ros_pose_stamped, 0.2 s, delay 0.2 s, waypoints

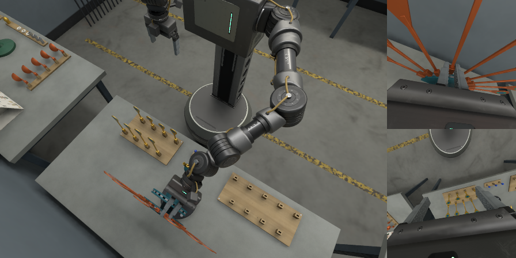R 381 -71 414, 0 0 -100, 0 100 0, 110. L 862 304 281, 89 -9 -45, 4 -96 27, 13. Base. Camera 841 430 1031, -33 -28 -90, -59 81 -4
right_pose: {position: {x: 0.3811, y: -0.0714, z: 0.4137}, orientation: {x: 0.000, y: -1.000, z: 0.000, w: 0.000}}
right_gripper: {position: 0.1100}
left_pose: {position: {x: 0.8624, y: 0.3042, z: 0.2812}, orientation: {x: 0.848, y: 0.090, z: 0.512, w: 0.106}}
left_gripper: {position: 0.0135}
base: {forward: 0.0000, left: 0.0000, turn_left: 0.000}

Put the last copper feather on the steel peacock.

right_pose: {position: {x: 0.3803, y: -0.0711, z: 0.4138}, orientation: {x: 0.000, y: -1.000, z: 0.000, w: 0.000}}
left_pose: {position: {x: 0.8656, y: 0.3041, z: 0.2800}, orientation: {x: 0.847, y: 0.089, z: 0.514, w: 0.106}}
left_gripper: {position: 0.0085}
base: {forward: 0.0001, left: 0.0000, turn_left: -0.001}
